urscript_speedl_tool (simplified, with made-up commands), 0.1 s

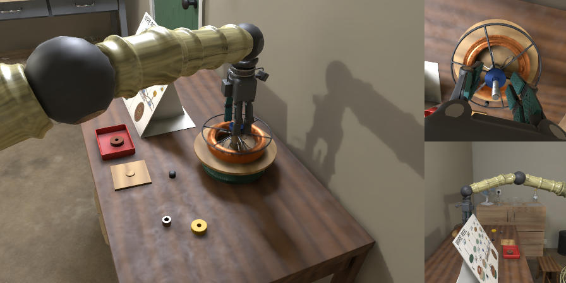R 91 550 826, 0 100 1, 29 1 -96, 58. Camera 697, 2 60 80, 100 -4 0

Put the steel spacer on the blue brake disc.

speedl(in_tool([0.004, 0.001, -0.111, 0.00, 0.00, 0.00]), a=5)
rq_move(122)
